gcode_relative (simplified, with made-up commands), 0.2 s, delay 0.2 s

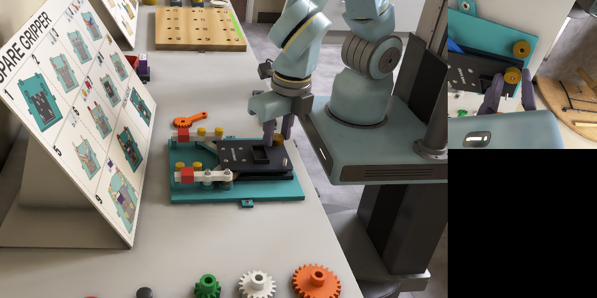R 357 333 901, -1 0 -100, -87 -49 1, 32. Camera 583 1030 1337, -14 -82 -55, -99 12 7

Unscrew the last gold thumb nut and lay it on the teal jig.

G91 G1 X1.4 Y6.2 Z0.2 A0.1 B0.0 C-23.1 S31.9
